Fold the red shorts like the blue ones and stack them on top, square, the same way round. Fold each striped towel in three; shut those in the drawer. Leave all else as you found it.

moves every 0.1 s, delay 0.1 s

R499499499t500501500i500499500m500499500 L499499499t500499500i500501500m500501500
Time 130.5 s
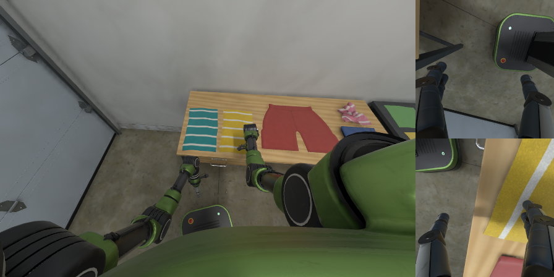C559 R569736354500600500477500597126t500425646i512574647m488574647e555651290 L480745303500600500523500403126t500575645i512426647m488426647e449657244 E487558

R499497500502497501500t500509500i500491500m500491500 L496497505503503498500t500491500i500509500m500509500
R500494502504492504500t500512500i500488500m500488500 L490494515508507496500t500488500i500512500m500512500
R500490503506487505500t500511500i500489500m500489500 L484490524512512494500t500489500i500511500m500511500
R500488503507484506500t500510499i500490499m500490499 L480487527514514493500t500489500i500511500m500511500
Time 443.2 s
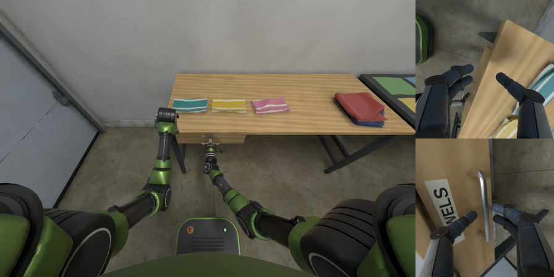C555 R503712384498558582500582442024t500479646i512520647m488521646e543657260 L449667384500599517474484595040t500529645i512472646m488472647e448651279 E500554

Rt500505500i500495500m500496500
Rt500505500i500495500m500496500
Rt500505500i500495500m500496500
Rt500505500i500495500m500496500
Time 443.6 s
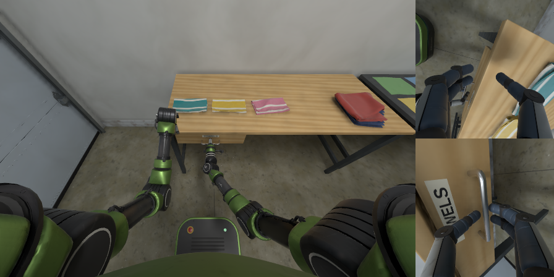C555 R503712384498558582500582442013t500485646i512514647m488516646e543657260 L449667384500599517474484595040t500529645i512472646m488472647e448651279 E500554

Rt500505500i500495500m500496500
Rt500505500i500495500m500496500
Rt500505500i500495500m500496500
Rt500504500i500499500m500496500
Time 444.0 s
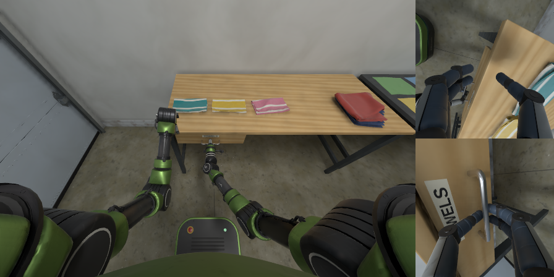C555 R503712384498558582500582442003t500491646i512509647m488512646e543657260 L449667384500599517474484595040t500529645i512472646m488472647e448651279 E500554

Rt500500499m500495500
Rt500499499i500500499m500498500
Rt500510495i500491496m500495497
Rt500519491i500485493m500489494
Rt500524487i500481491m500484492
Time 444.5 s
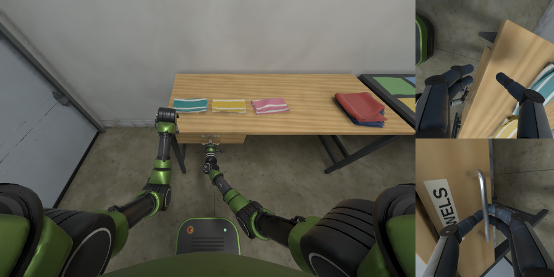C555 R503712384498558582500582442000t500493645i512507646m488508646e543657260 L449667383500599517474484595040t500529645i512472646m488472647e448651279 E500554

Rt500520489
hold
hold
R501498494
R501498490
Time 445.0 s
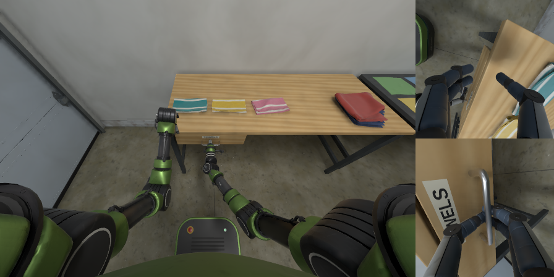C555 R503713384498558582500582442000t500500642i512504645m488505645e543657260 L449667383500599517474484595040t500529645i512472646m488472647e448651279 E500554

R501498483
R500498478
R501498475
R501498475
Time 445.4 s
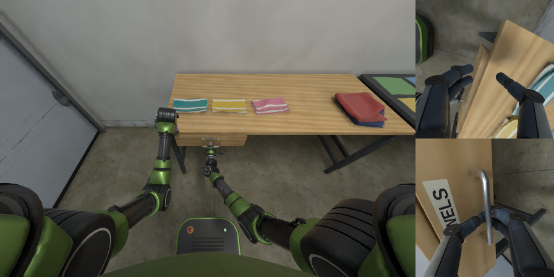C555 R503713379498558582500582442000t500500642i512504645m488505645e545658257 L449667383500599517474484595040t500529645i512472646m488472647e448651279 E500554

R501498482
hold
hold
hold
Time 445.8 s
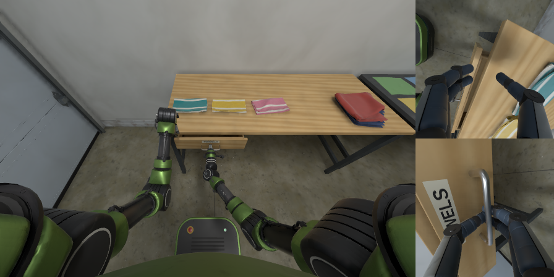C555 R503713374498558582500582442000t500500642i512504645m488505645e547659252 L449667383500599517474484595040t500529645i512472646m488472647e448651279 E500554

hold
R501498488
R501498478499500500500
R501498466
R501498458498500500500
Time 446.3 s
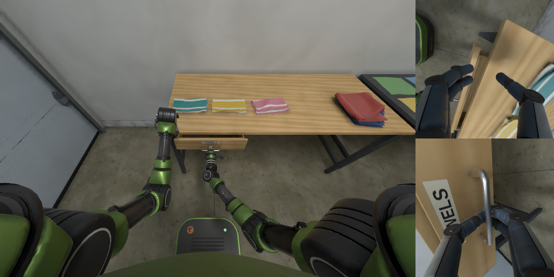C555 R503713371498558582500582442000t500500642i512504645m488505645e549659250 L449668383500599517474484595040t500529645i512472646m488472647e448651279 E500554

R501497454498500500500
R501497453497500500500
R501497453
R501498453498500500500i500484492
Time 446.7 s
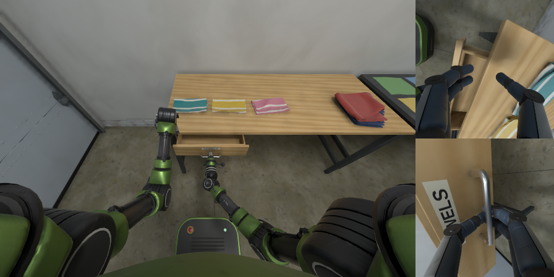C555 R504713358498560580500580440000t500500642i512504645m488505645e555660240 L449667383500599517474484595040t500529645i512472646m488472647e448651279 E500554

R501498452498500500500
R501497453497500500500
R501497455
R501497458498500500500
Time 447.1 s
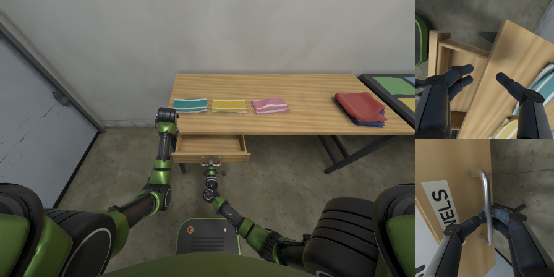C555 R504713343498562578500578438000t500500642i512504645m488505645e563660233 L449667383500599517474484595040t500529645i512472646m488472647e448651279 E500554

R501498464498500500500
R501498471
R501497481
hold
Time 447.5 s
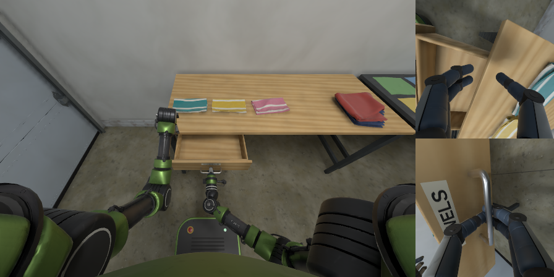C555 R504713331498564577500577436000t500501642i512504646m488505645e570659230 L449667384500599517474484595040t500529645i512472646m488472647e448651279 E500554

hold
hold
hold
R500498483499500500500
R500498471
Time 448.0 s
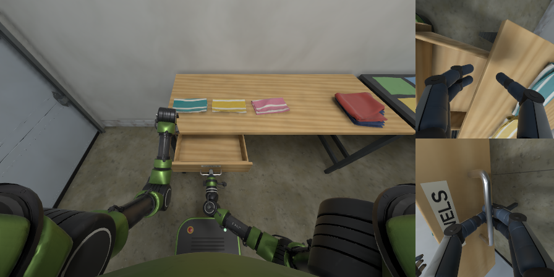C555 R504713329498564577500577436000t500501642i512504646m488505645e571658229 L449667384500599517474484595040t500529645i512472646m488472647e448651279 E500554

R501497471498500500500
hold
hold
hold
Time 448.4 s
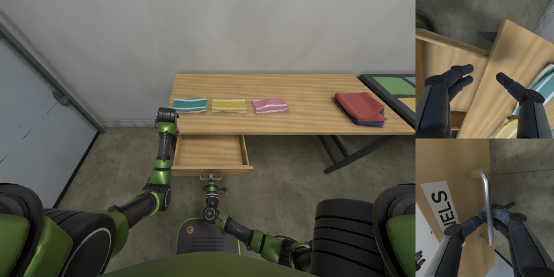C555 R504713322498565576500576435000t500501642i512504646m488505645e575657229 L449667384500599517474484595040t500529645i512472646m488472647e448651279 E500554

hold
hold
R500498486
R500497476499500500500
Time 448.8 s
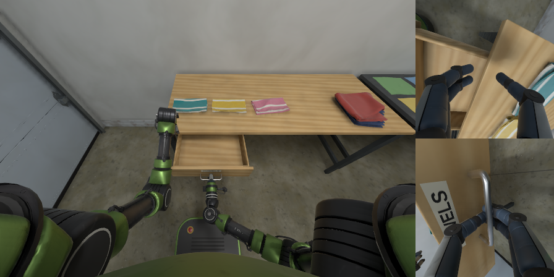C555 R504713321499565576500576435000t500501642i512504646m488505645e575657229 L449667384500599517474484595040t500529645i512472646m488472647e448651279 E500554

R501497476
hold
hold
Rm500486493
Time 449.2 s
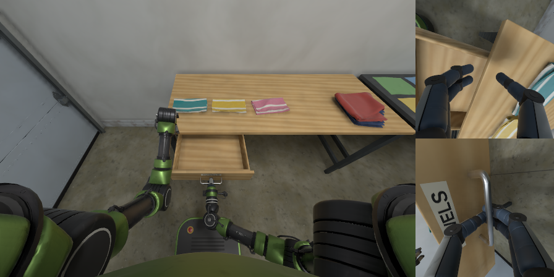C555 R504713315499566575500575434000t500501642i512505646m488505645e578657230 L449667384500599517474484595040t500529645i512472646m488472647e448651279 E500554

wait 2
R500497489
R500497481499500500500
R501497481
R501497487
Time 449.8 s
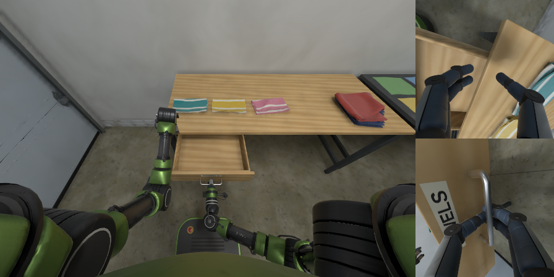C555 R504713313499566575500575434000t500501642i512504646m488505645e580657231 L449667384500599517474484595040t500529645i512472646m488472647e448651279 E500554

hold
hold
hold
R500498489499500500500
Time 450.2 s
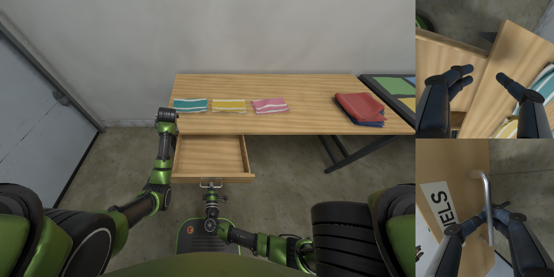C555 R504713310499567575500575433000t500501642i512505646m488505645e581656232 L449667384500599517474484595040t500529645i512472646m488472647e448651279 E500554

R500497481
R501497481
R501497487
hold
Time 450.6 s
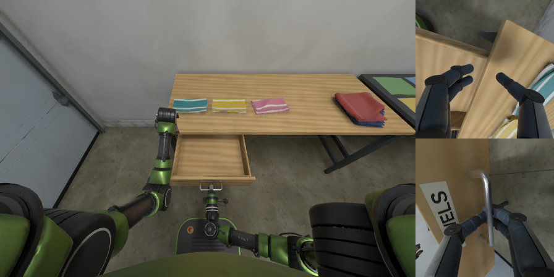C555 R504713306499567574500574433000t500501642i512505646m488505645e582656233 L449667384500599517474484595040t500529645i512472646m488472647e448651279 E500554

hold
hold
R500497489499500500500
R500497481
R501497481
